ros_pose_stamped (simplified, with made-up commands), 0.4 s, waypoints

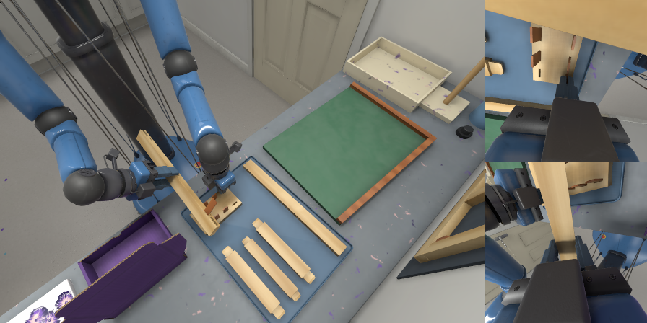R 464 -60 148, 0 70 -71, -1 -71 -70, 36. L 551 49 55, 0 -1 -100, -100 -4 0, 2. Base. Camera 859 -86 776, -41 30 -86, 64 76 -4
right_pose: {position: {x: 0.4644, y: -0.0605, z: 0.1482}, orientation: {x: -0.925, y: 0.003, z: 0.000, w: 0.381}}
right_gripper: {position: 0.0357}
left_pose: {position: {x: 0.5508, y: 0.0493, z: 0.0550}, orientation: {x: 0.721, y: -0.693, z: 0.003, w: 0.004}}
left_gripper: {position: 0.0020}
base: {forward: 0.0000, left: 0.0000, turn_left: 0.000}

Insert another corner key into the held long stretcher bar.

right_pose: {position: {x: 0.4643, y: -0.0605, z: 0.1486}, orientation: {x: -0.925, y: 0.003, z: 0.000, w: 0.381}}
right_gripper: {position: 0.0000}
left_pose: {position: {x: 0.5273, y: 0.0480, z: 0.1193}, orientation: {x: 0.767, y: -0.641, z: 0.002, w: 0.041}}
left_gripper: {position: 0.0000}
